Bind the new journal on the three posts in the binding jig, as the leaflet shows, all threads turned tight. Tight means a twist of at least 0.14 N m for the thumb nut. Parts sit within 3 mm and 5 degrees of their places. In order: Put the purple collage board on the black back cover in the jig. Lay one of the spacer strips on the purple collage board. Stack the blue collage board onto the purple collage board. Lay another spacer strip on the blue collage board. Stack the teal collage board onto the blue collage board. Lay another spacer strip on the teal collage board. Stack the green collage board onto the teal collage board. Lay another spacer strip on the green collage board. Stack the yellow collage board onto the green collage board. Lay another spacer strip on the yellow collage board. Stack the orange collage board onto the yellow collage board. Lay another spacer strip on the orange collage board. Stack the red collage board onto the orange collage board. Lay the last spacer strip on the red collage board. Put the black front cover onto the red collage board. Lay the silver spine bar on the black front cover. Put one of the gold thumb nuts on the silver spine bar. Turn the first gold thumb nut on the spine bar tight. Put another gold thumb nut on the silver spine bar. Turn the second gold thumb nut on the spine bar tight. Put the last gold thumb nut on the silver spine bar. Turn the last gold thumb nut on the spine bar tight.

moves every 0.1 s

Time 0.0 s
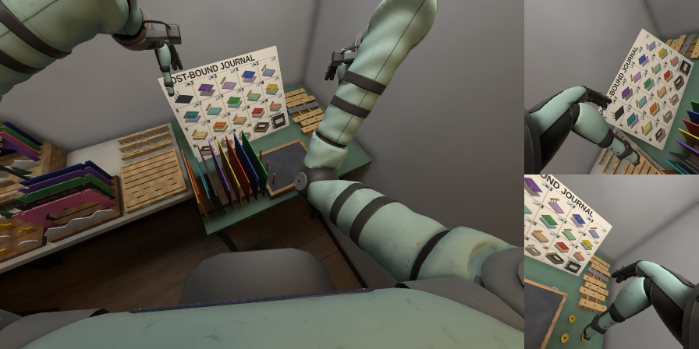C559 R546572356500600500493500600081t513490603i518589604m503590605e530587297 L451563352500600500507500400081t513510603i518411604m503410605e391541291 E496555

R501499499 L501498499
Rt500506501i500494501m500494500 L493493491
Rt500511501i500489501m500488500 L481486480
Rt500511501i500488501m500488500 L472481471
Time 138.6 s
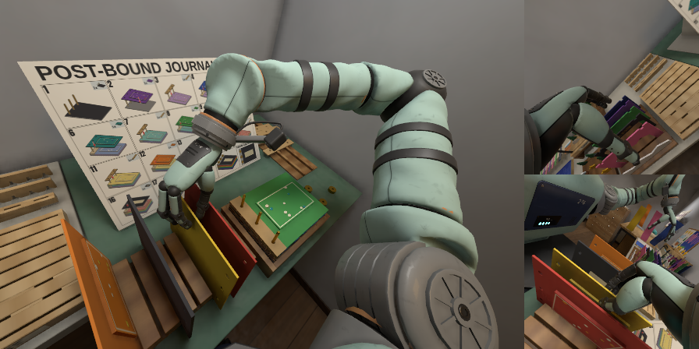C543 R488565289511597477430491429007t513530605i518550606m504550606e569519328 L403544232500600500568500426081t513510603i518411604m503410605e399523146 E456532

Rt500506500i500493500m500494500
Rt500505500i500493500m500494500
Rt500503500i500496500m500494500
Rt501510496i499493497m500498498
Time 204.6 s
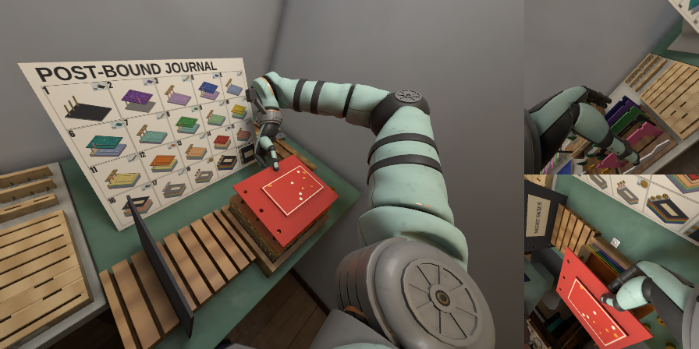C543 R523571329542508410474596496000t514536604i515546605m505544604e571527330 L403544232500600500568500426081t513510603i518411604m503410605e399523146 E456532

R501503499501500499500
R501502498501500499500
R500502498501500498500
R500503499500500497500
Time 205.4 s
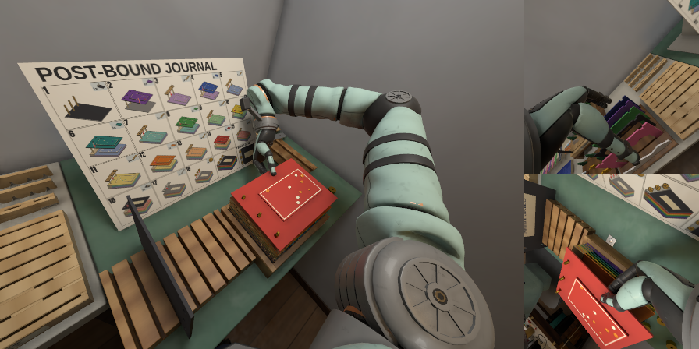C543 R523575329542505409481598496000t514536604i515546605m505544604e569528331 L403544232500600500568500426081t513510603i518411604m503410605e399523145 E456532

hold
hold
R500497502502500502500t502516493i501489496m500495498
R500497505503500504500t501506498i500496499m500498499
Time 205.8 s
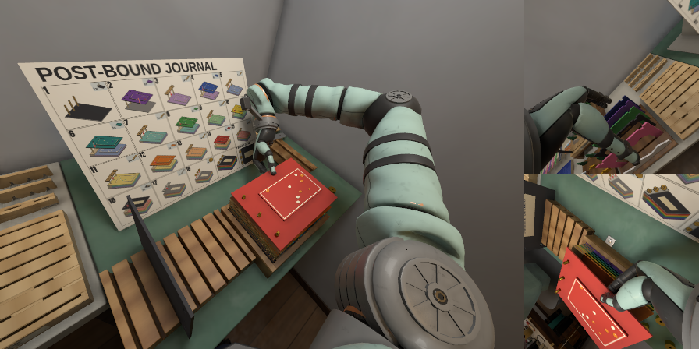C543 R523574330542507410479598498000t515536604i514546606m505544605e569528331 L403544232500600500568500426081t513510603i518411604m503410605e399523146 E456532

R501498507504501505500t500499500i500501500m500501500
R501500511504501506500t499499500
R501502513505501507500t498498500i500502500m500502500
R500501513506501508500t499498499i499502499m500502499
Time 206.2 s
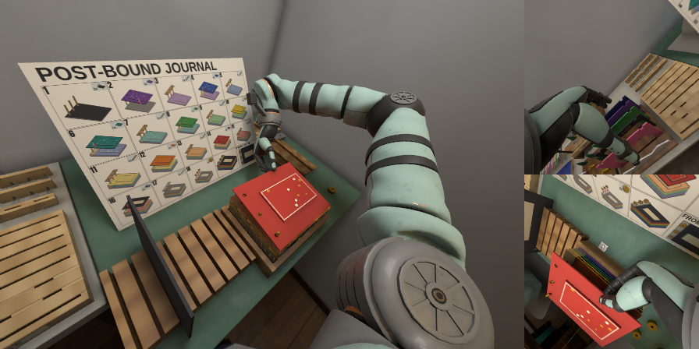C543 R523576334539517410470595505002t514533604i514548606m505547605e571528330 L403544232500600500568500426081t513510603i518411604m503410605e399523146 E456532

R499497512507501509500t499494500i500505500m500505500
R499494511507501509500t499494500i501505500m500505500
R500495506505500506500
Rt499497500i502502500m499502500
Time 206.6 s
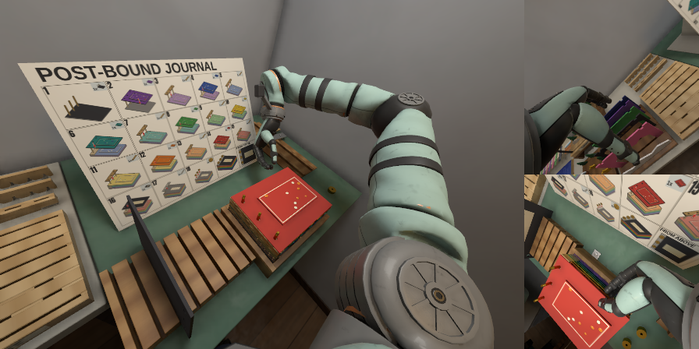C543 R523575339537529411460591513012t513527604i515552605m504552605e573528329 L403544232500600500568500426081t513510603i518411604m503410605e399523146 E456532

hold
Ri502500500
R500498500501500501500t500496501i501503500m500503501
R502497505505500503500t500493501i501506500m500507501
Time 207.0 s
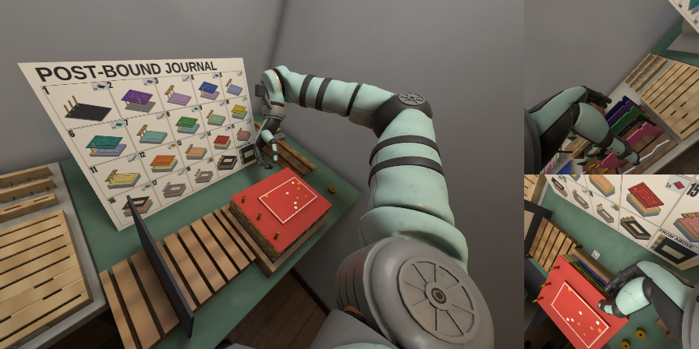C543 R523575339536530412459590514016t513525604i517554605m504554605e573528329 L403544232500600500568500426081t513510603i518411604m503410605e399523146 E456532

R505495511511500505500
R507495519514501507500t500496500m500504500
R508496527516501508500
R508498532516500508500
